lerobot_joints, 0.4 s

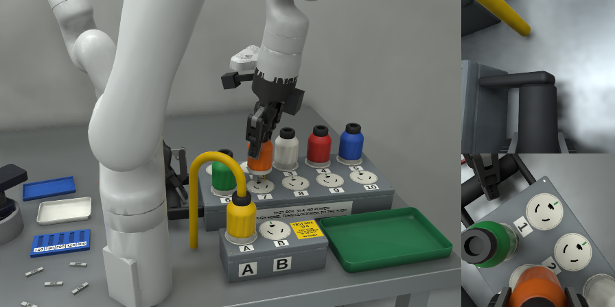R joints -46 20 -40 123 4 44 106, 359 -352 150, -3 18 -98, 98 19 1, 47. L joints 57 46 -16 110 -43 -5 117, 248 -221 37, 8 -50 -86, -65 63 -42, 29. Camera -339 -800 557, 71 53 -46, 60 -80 0
{"right_j1.pos": -46.0, "right_j2.pos": 20.2, "right_j3.pos": -39.7, "right_j4.pos": 122.8, "right_j5.pos": 3.8, "right_j6.pos": 44.4, "right_j7.pos": 106.1, "right_grip.pos": 55, "left_j1.pos": 56.8, "left_j2.pos": 45.9, "left_j3.pos": -15.9, "left_j4.pos": 109.6, "left_j5.pos": -42.8, "left_j6.pos": -5.2, "left_j7.pos": 116.7, "left_grip.pos": 34}

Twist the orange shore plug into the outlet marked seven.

{"right_j1.pos": -47.7, "right_j2.pos": 19.9, "right_j3.pos": -39.4, "right_j4.pos": 123.9, "right_j5.pos": 4.0, "right_j6.pos": 44.1, "right_j7.pos": 107.8, "right_grip.pos": 44, "left_j1.pos": 57.1, "left_j2.pos": 46.3, "left_j3.pos": -15.2, "left_j4.pos": 109.6, "left_j5.pos": -42.8, "left_j6.pos": -4.7, "left_j7.pos": 116.8, "left_grip.pos": 0}
